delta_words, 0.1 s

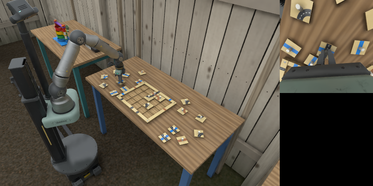R -167 985 1350, 0 100 1, 24 -1 97, 10. Base. Camera 1809, 0 64 77, 100 0 0

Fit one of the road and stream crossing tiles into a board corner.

R right 4 up 26 near 12 ccw 5 close 10
